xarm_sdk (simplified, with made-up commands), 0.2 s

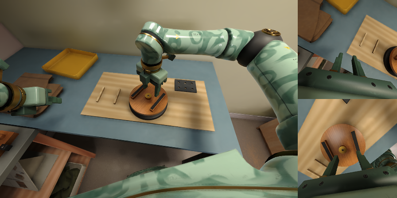R 451 -95 139, 1 -1 -100, -83 -56 0, 55. L 452 272 175, 49 -4 -87, -9 -100 0, 29. Camera 161 -16 501, 55 -13 -82, -23 -97 0
right.set_servo_cartesian([450.8, -95.5, 138.6, -179.8, -0.5, -56.3])
right.set_gripper_position(426)
left.set_servo_cartesian([451.6, 272.3, 175.1, 179.8, -29.3, -4.8])
left.set_gripper_position(223)

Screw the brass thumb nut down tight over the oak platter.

right.set_servo_cartesian([418.4, -108.2, 172.2, -179.5, -0.2, -49.3])
left.set_servo_cartesian([451.4, 272.3, 175.2, 179.9, -29.3, -4.8])
